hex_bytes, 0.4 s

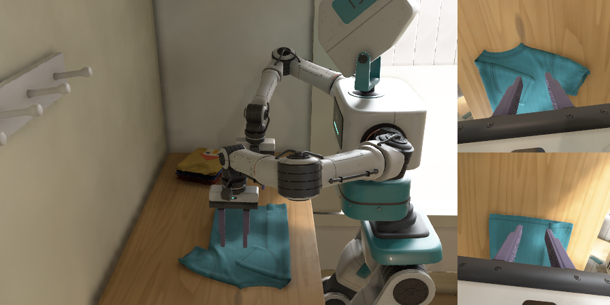R 55 792 1515, -4 100 1, 100 4 -9, 50. L -16 786 1168, -3 100 -1, -100 -3 8, 50. Base. Camera 887, -2 40 92, 100 4 0

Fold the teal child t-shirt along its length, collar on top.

7DF5F283D7C57FF8029C4768AA986A8198037FF9BE800800800
